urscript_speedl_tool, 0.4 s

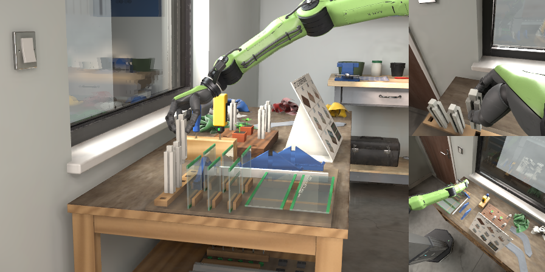R -62 277 1520, -14 82 -56, -97 1 25, 20, tips 15 29 124, 24 63 126, 7 64 125, -10 42 56. Base. Camera 451, 0 19 98, 100 0 0

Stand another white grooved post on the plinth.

speedl(in_tool([0.055, 0.001, -0.081, 0.00, 0.00, 0.00]), a=5)
rq_move(242)
set_thumb([0.000, 0.000, 0.000])
set_index([0.000, 0.000, 0.000])
set_middle([0.000, 0.000, 0.000])
set_ring([0.000, 0.000, 0.000])
set_base([0.000, 0.000, 0.000])
